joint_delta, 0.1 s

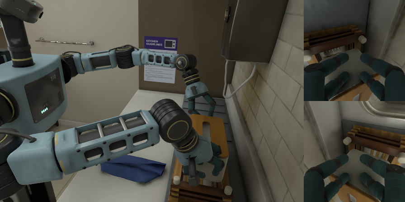R joints 99 42 -92 71 -81 61 28, 677 -201 175, 48 34 -81, -87 9 -48, 18, tips 19 -17 131, 19 17 131, -19 17 131, -19 -17 131. L joints 100 18 -95 50 -72 60 19, 702 66 174, 40 -42 -81, 88 -8 48, 18, tips 19 17 131, 19 -17 131, -19 -17 131, -19 18 131. Torso joints 696. Base. Camera 576 -615 563, -11 89 -45, 99 13 2

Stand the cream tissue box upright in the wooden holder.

R498496500503500494503501t500500500i500500500m500501500r500499501 L498496501503501494504501t500500500i500500500m500502499r500499500 B500500500
